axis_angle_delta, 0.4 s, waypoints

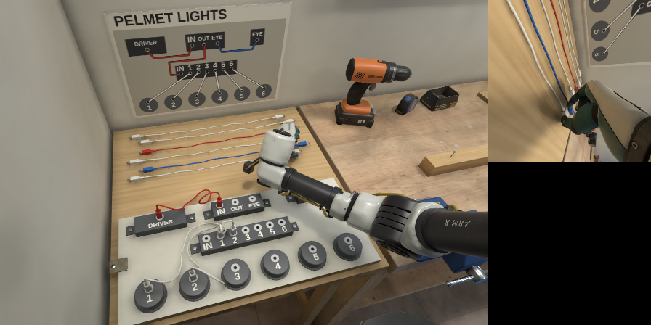R 376 -601 17, -45 -47 -76, 69 -73 4, 9, tips 15 30 124, 15 64 125, 6 44 74, -10 40 66, -21 39 59. Base. Camera 248 58 677, 27 -61 -74, -90 -44 4

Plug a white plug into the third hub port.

position: 0.0 0.0 -0.3; rotation: 0.25 -0.90 0.35 0.1; gripper: 1.0; thumb: 0.0 0.0 0.0; index: 0.0 0.0 0.1; middle: 0.0 -0.1 0.0; ring: 0.0 0.0 0.0; little: 0.0 0.0 0.0
base: 0.0 0.0 0.0
